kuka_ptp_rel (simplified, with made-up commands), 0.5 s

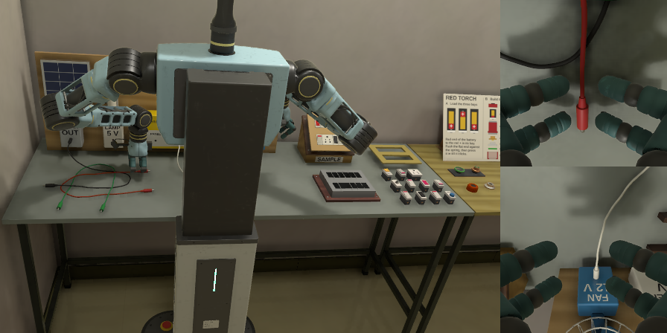R joints 0 51 -14 138 46 -103 -45, 353 -250 177, 17 -1 -99, 0 100 -1, 39, tips 19 -28 112, 19 28 112, -19 28 112, -19 -28 112. L joints 30 51 -65 104 46 -77 -121, 383 236 7, 1 6 -100, 99 14 2, 21, tips 19 19 109, 19 -18 109, -19 -19 109, -19 18 109. Torso joints 778. Base. Camera -1074 146 874, 85 -19 -49, -16 -98 10

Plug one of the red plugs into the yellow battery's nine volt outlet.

R: PTP_REL {A1 0.34, A2 -0.14, A3 -0.22, A4 -0.28, A5 0.00, A6 -0.10, A7 -0.09}
L: PTP_REL {A1 -0.01, A2 -1.14, A3 -0.48, A4 -1.98, A5 -0.41, A6 0.51, A7 -0.51}
L: GRIP(3.9)
L: SET_thumb({thumb_x 0.0, thumb_y -7.5, thumb_z 0.1})
L: SET_index({index_x 0.0, index_y 6.9, index_z 0.0})
L: SET_middle({middle_x 0.0, middle_y 4.9, middle_z 0.2})
L: SET_ring({ring_x 0.0, ring_y -4.9, ring_z 0.2})
